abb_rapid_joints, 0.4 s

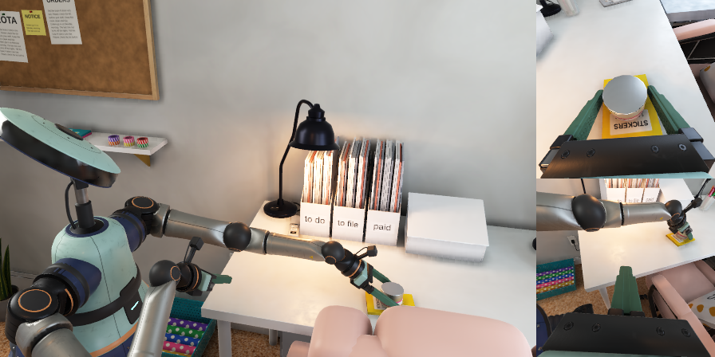R joints 70 27 -58 130 -118 67 29, 369 79 167, 33 78 -53, 92 -38 1, 0. L joints 75 13 -45 23 -146 37 14, 805 299 32, 81 8 -57, 9 -100 -1, 80. Torso joints 146. Camera 726 -875 892, -23 89 -40, 97 25 0
T_ROB_R: MoveAbsJ [70.0,26.6,-57.6,129.7,-117.9,67.4,28.6], vmax, fine, tool0;
T_ROB_R: g_MoveTo 0.0;
T_ROB_L: MoveAbsJ [75.0,12.9,-44.8,22.9,-146.0,37.1,14.2], vmax, fine, tool0;
T_ROB_L: g_MoveTo 80.0;
Set_torso [145.9];

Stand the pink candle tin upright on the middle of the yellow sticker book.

T_ROB_L: MoveAbsJ [70.7,22.9,-50.1,46.7,-147.2,48.1,26.1], vmax, fine, tool0;
